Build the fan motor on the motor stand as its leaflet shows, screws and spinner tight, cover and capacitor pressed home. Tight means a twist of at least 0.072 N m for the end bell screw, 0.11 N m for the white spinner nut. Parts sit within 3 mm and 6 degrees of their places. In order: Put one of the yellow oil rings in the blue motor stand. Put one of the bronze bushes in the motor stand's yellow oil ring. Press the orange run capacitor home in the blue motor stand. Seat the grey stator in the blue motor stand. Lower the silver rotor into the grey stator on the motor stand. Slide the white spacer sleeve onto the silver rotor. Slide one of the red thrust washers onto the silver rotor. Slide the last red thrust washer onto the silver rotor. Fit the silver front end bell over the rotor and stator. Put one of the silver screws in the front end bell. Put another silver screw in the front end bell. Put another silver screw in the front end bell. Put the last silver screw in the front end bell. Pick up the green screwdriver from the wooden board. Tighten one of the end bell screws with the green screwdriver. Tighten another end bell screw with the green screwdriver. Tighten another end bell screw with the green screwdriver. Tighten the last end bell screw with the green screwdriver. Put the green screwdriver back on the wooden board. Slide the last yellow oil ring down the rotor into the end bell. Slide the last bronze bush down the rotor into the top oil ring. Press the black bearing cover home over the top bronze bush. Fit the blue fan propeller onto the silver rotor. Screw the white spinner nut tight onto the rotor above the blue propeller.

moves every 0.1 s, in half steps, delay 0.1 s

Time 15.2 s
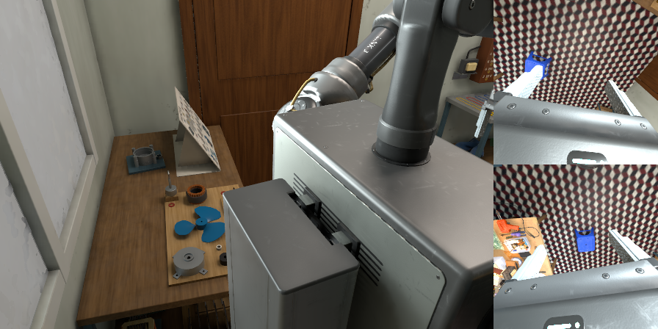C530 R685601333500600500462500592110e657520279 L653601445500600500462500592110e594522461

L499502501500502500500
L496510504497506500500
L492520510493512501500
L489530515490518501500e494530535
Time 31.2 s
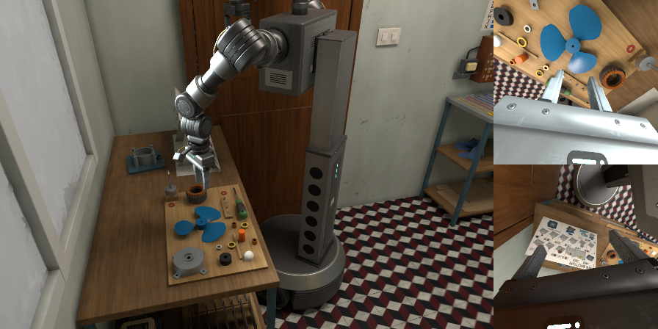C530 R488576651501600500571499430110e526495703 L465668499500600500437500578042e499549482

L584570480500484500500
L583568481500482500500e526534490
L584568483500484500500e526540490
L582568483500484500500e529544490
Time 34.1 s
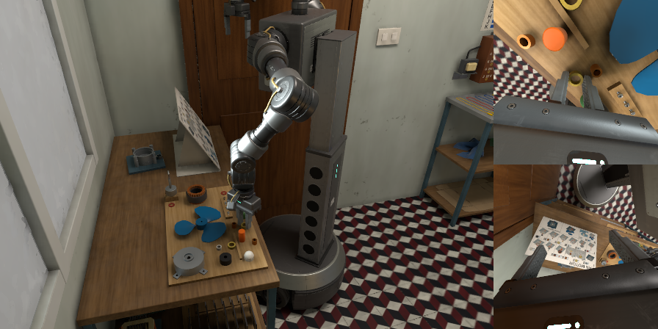C530 R488576651501600500571499430110e526495703 L496702492500600500422500562025e532582481

hold
L501500501500500500495
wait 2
L500500500
hold
L500496500
L497478503
L493454507
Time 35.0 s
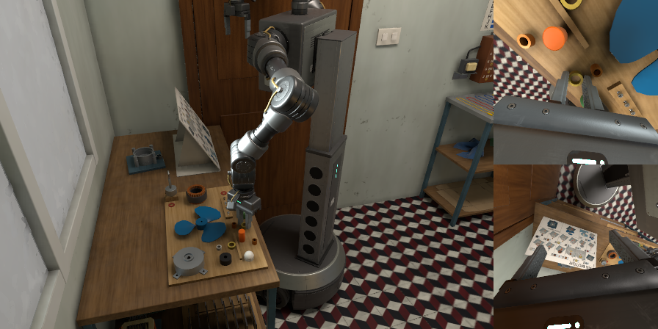C530 R488576651501600500571499430110e526495703 L496701492500600500422500562024e532581481

L473434521
L453428537
L429450556e432482491
L415478570e407508490
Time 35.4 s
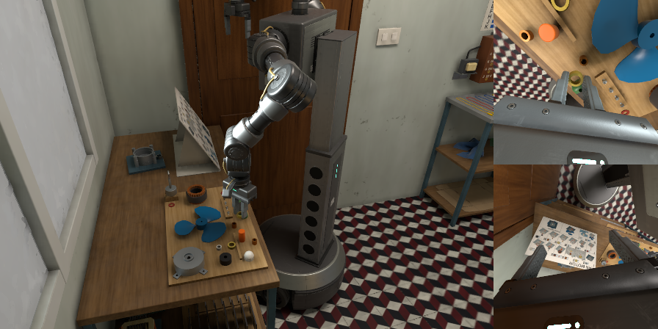C530 R488576651501600500571499430110e526495703 L489689497500600500422500562024e524572479

L406494575e386524496
L406492575e375518503
L409490575e378516508
L411484578e376512518
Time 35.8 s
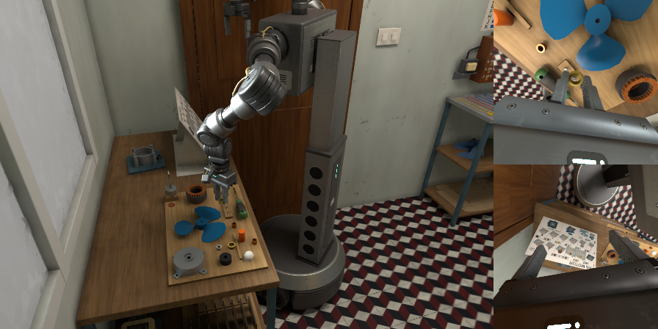C530 R488576650501600500571499430110e526495703 L468687513500600500422500562024e501576479

L413484577e367500529
L411488575e358490543
L413496579e362496553
L413500579
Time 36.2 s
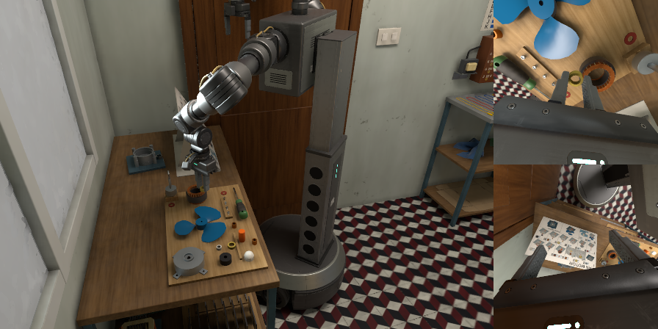C530 R488576651501600500571499430110e526495703 L453684527500600500422500562024e474576487

L413500579
L414498581
L415498582
L417498581
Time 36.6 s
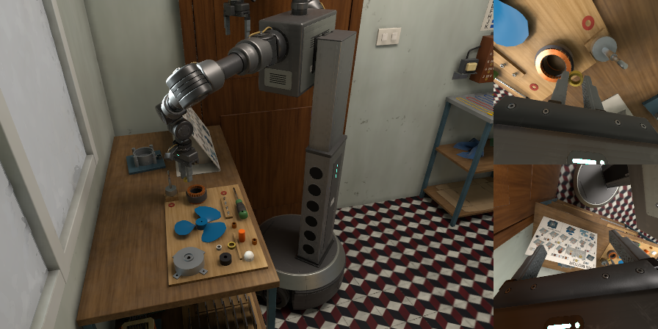C530 R488576651501600500571499430110e526495703 L435684543500600500422500562024e452578500

L415498582
L415500582e421502585
L417500584
L420500584
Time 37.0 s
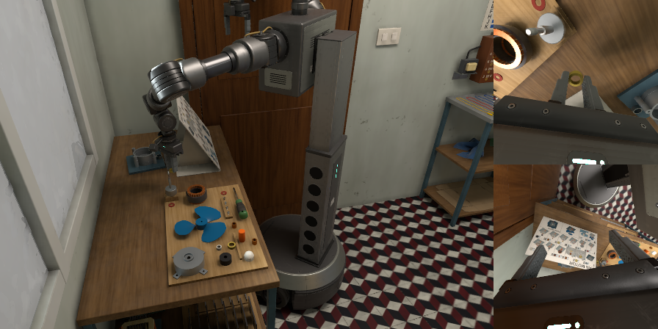C530 R488576651501600500571499430110e526495703 L418684560500600500422500562024e436579517

L421498585
L422496587
L422492587e451498598
L425488587499500501500
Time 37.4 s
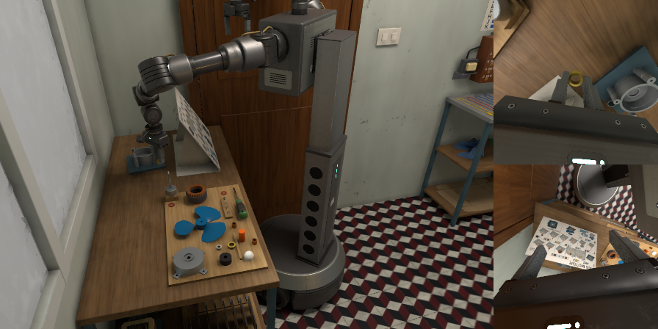C530 R488576651501600500571499430110e526495703 L402684577501600500422500562024e425580536

L425486590
L428490590
L435500583
L444508572
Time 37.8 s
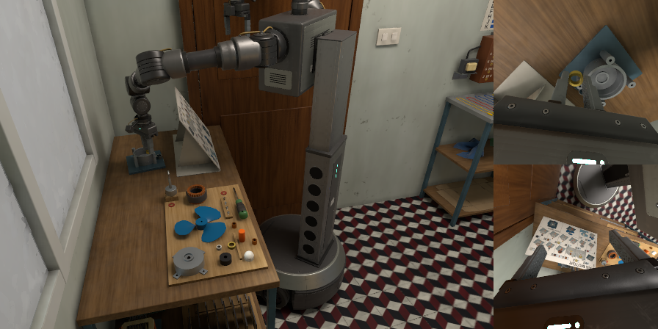C530 R488576651501600500571499430110e526495703 L386682597501600500422501562024e419581557

L459512553
L474512534
L488508516
hold
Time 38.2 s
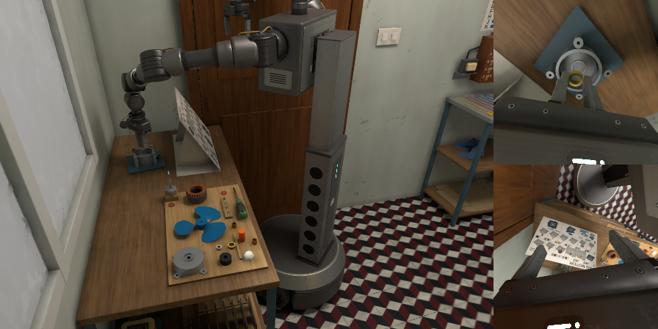C530 R488576651501600500571499430110e526495703 L379684605500600499422500562024e418584569

hold
hold
hold
L500512500
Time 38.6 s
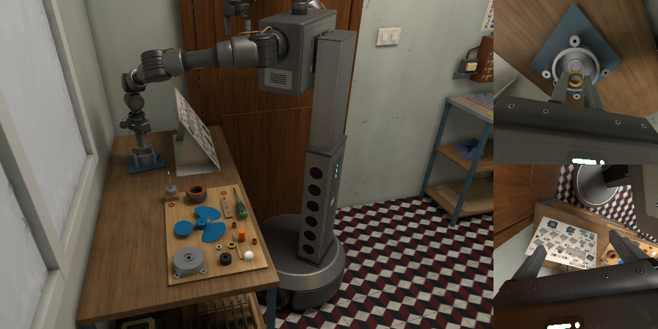C530 R488576651501600500571499430110e526495703 L379684605500600500422500562024e418584569

L499524499
L499532499
L500532500
L500524500
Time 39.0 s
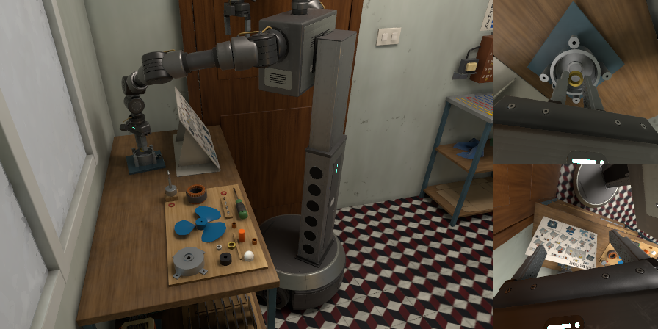C530 R488576651501600500571499430110e526495703 L379689605500600500422500562024e419588571

L503518500
L501512499
L500510500
hold
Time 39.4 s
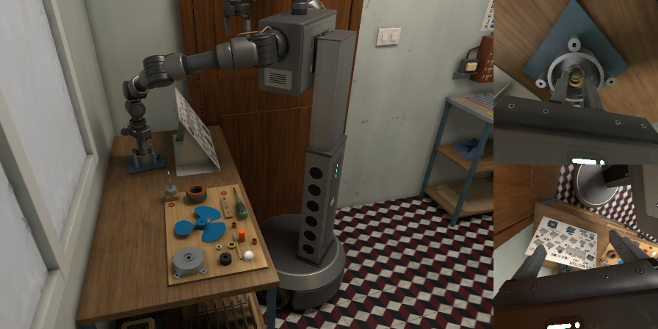C530 R488576651501600500571499430110e526495703 L379693605500600500422500562024e419590572

hold
hold
hold
L501504499
L501508499
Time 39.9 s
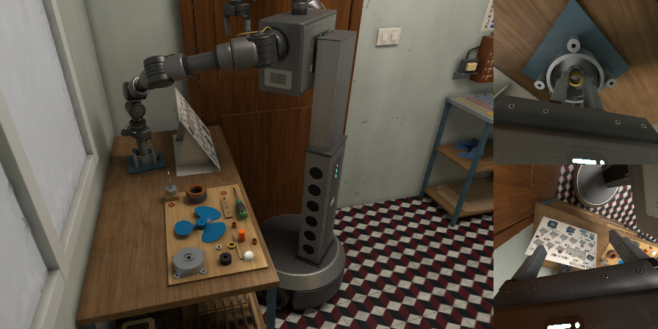C530 R488576651501600500571499430110e526495703 L379693605500600500422500562024e419590572

L501510501
L501510501
hold
L500504500
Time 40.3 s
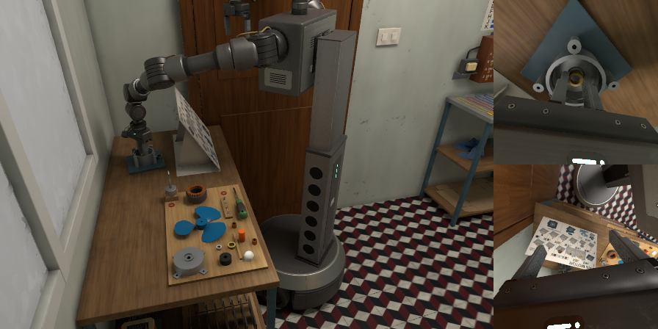C530 R488576651501600500571499430110e526495703 L379695605500600499422500562024e419591573

L499502501
L500504500
L500504500
L500506500
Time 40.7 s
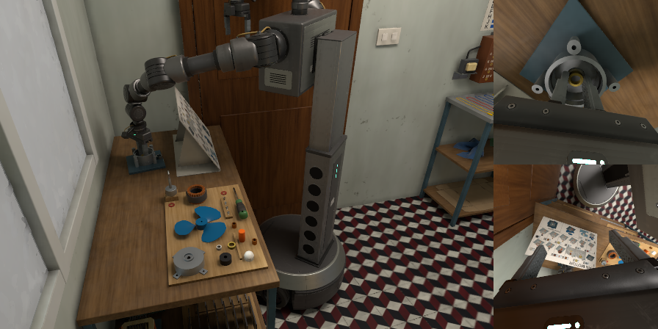C530 R488576651501600500571499430110e526495703 L379696605500600500422500562024e419592573

hold
hold
hold
L501500499501500499510
L500500500501500499508
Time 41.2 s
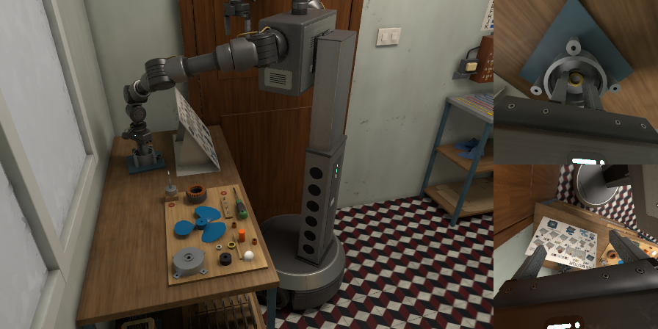C530 R488576651501600500571499430110e526495703 L379697605500600500422500562024e419593574

L500500500500500500500
L501500501
hold
hold
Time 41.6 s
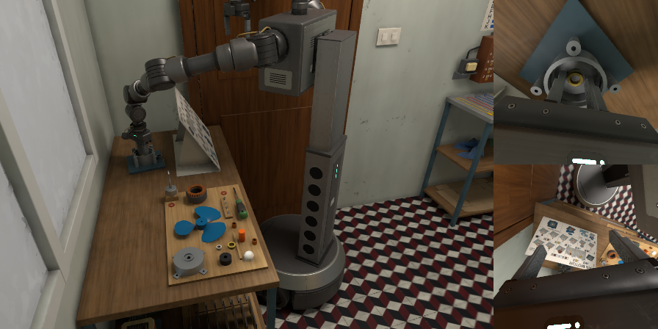C530 R488576651501600500571499430110e526495703 L379697605500600500422500562032e419593574

hold
hold
L501476499
L504452496e491458478
L516430482
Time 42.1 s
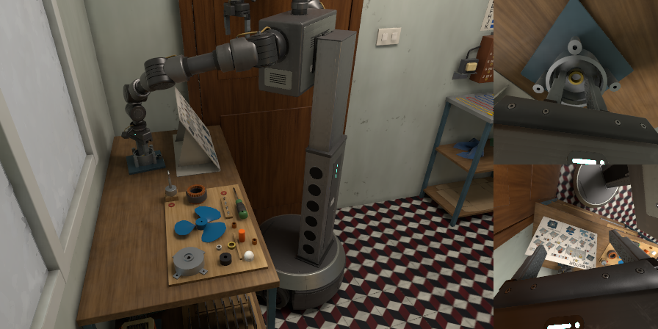C530 R488576651501600500571499430110e526495703 L379692605500600500422500562032e419589571

L536430462
L557448440
L572476424
L579500415
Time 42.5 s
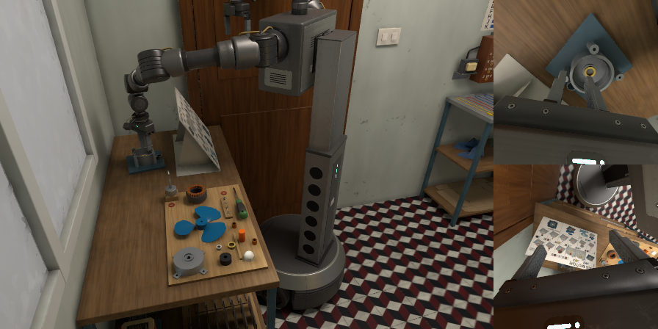C530 R488576651501600500571499430110e526495703 L390682594500600500422500562032e420580552

L579508417
L579514417
L579514417e538498411
L580512416e542496416
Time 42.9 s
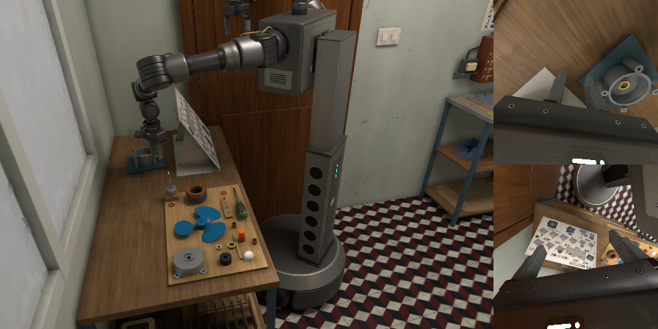C530 R488576651501600500571499430110e526495703 L405685577500600500422500562032e427580532

L580506416
L580502416
L580502416
L580500416
